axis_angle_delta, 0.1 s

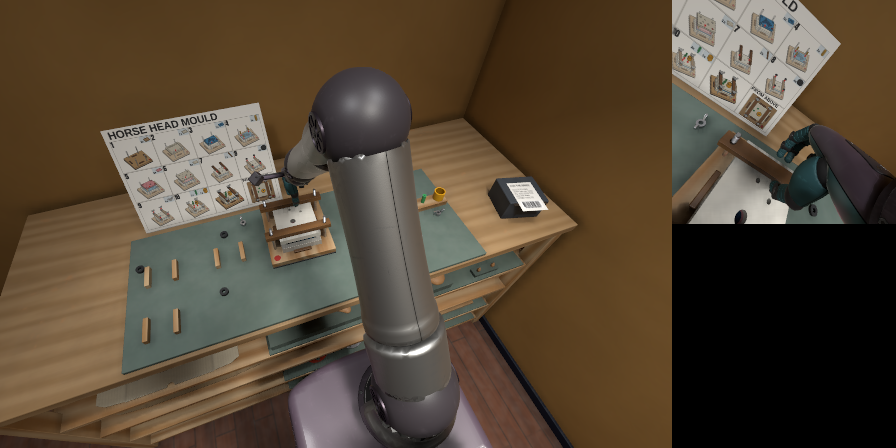R 623 48 115, 0 0 -100, 100 -2 0, 33, tips 15 22 124, 24 71 125, 6 71 125, -10 40 63, -22 40 57. Base. Camera 14 130 751, 59 -20 -78, -32 -95 0

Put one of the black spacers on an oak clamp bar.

position: -0.1 0.0 0.5; rotation: -0.91 0.40 0.07 0.5; gripper: 3.3; thumb: 0.0 0.0 0.0; index: 0.0 0.0 0.0; middle: 0.0 0.1 0.0; ring: 0.0 0.0 0.1; little: 0.0 0.0 0.1
base: 0.0 0.0 0.0
